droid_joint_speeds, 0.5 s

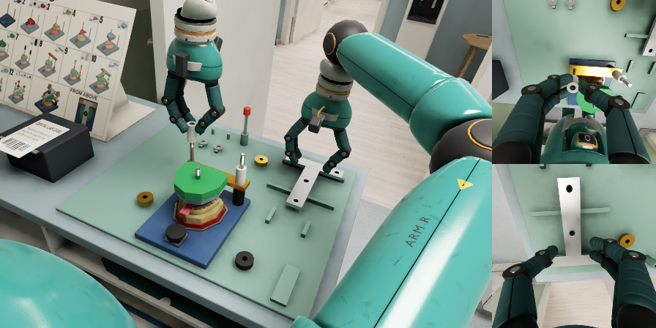R joints 131 54 -89 70 111 -91 -45, 607 -142 68, -1 4 -100, 0 100 4, 48, tips 0 -33 146, 12 32 147, -12 32 147. L joints 154 52 -98 92 -54 90 -22, 471 51 159, 2 4 -100, 0 -100 -4, 6, tips 0 13 145, 12 -10 147, -12 -11 147. Torso joints 371. Base. Camera 24 -224 467, 75 29 -60, 41 -91 8

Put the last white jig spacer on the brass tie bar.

[-0.01, 0.00, 0.00, 0.00, 0.00, 0.00, 0.00, 0.62, 0.000, 0.000, 0.000, 0.000, 0.000, 0.000, 0.000, 0.000, 0.000, -0.11, 0.01, -0.09, 0.19, -0.11, -0.23, 0.08, 1.00, 0.000, 0.000, 0.000, 0.000, 0.000, 0.000, 0.000, 0.000, 0.000, 0.001, 0.000, 0.000, 0.000]
